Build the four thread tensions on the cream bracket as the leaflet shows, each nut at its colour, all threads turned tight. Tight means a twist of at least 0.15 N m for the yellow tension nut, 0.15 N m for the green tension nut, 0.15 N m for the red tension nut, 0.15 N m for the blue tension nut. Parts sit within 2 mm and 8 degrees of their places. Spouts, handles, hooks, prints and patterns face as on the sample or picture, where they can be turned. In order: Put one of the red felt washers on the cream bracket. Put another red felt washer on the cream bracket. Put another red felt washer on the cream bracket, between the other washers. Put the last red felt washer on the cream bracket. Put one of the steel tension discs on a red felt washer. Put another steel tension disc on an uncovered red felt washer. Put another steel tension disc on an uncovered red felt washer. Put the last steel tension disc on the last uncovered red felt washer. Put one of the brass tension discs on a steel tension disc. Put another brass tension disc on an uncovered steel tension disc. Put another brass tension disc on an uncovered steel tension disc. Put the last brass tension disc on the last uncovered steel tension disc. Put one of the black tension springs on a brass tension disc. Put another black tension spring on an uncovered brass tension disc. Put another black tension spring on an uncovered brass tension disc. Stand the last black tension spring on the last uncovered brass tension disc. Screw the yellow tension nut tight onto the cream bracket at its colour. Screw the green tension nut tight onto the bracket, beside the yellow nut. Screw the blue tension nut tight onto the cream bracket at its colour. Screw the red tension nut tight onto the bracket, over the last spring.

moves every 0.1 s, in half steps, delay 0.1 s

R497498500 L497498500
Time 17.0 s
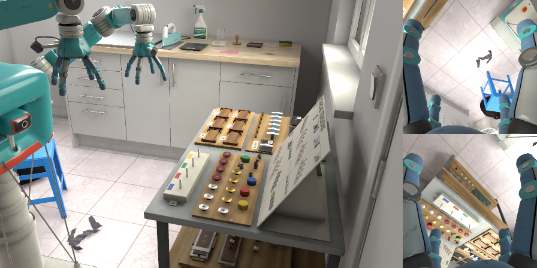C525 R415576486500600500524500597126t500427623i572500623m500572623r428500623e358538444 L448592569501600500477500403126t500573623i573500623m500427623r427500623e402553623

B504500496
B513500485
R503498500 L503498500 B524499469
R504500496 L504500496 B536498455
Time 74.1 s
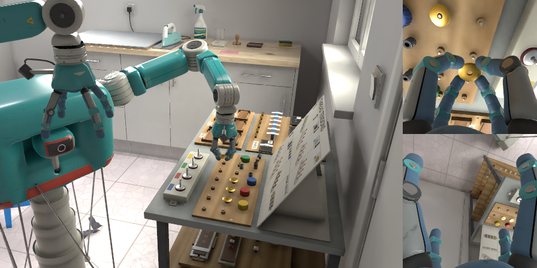C525 R437576419500600500566500575126t500427623i572500623m500572623r428500623e367538408 L513645517500600500424500435023t500518623i519500622m500481623r482500623e492576586

L418498510500494500500
L431498508500494500500
L448496507
L466496504500496500500
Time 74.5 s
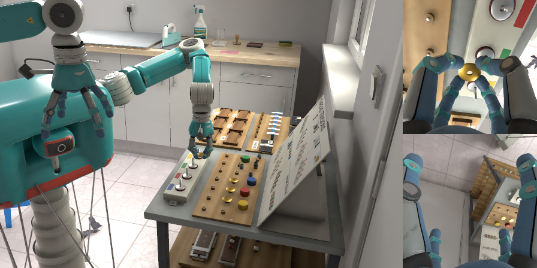C525 R437576419500600500566500575126t500427623i572500623m500572623r428500623e367538408 L497645519501600500427500431023t500518623i519500622m500481623r482500623e489576590

L482498502
L494498500500498503500
hold
L499498501500500500500
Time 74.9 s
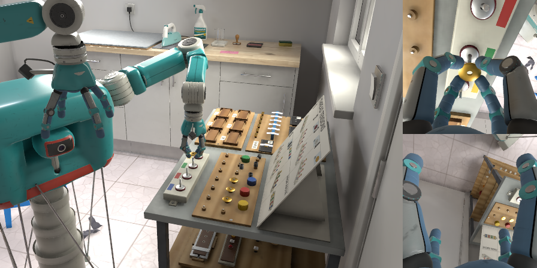C525 R437576419500600500566500575126t500427623i572500623m500572623r428500623e367538408 L493645520500600500429500430023t500518623i519500622m500481623r482500623e489576590

L499498501
hold
hold
L499506501
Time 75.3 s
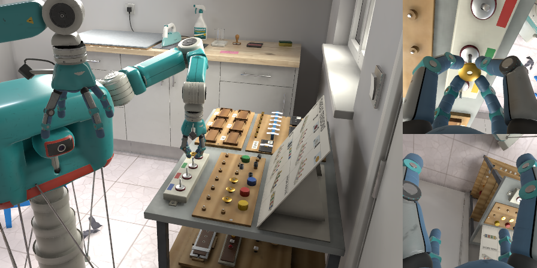C525 R437576419500600500566500575126t500427623i572500623m500572623r428500623e367538409 L493645520500600500429500430023t500518623i519500622m500481623r482500623e489576590

L499514501
L499516501
L499516501
L499518501
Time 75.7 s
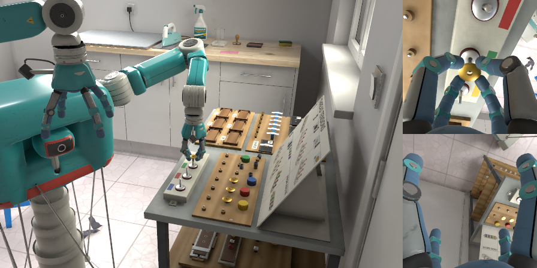C525 R437576419500600500566500575126t500427623i572500623m500572623r428500623e367538408 L493648520500600500429500430023t500518623i519500622m500481623r482500623e490577589

L500520500
L499522501
L497520500
L499510501
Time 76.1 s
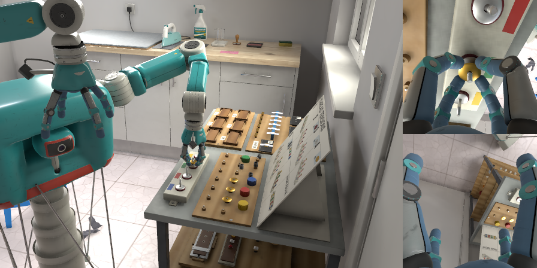C525 R437576419500600500566500575126t500427623i572500623m500572623r428500623e367538408 L493653520500600500429500430023t500518623i519500622m500481623r482500623e491578588

hold
L500498500
hold
Li497500499m500503499r503500499
Lt500499500i499500500m500501500r501500500
L499496501t500501500i501500500m500499500r499500500
L499490501t500502500i502500500m500498500r498500500
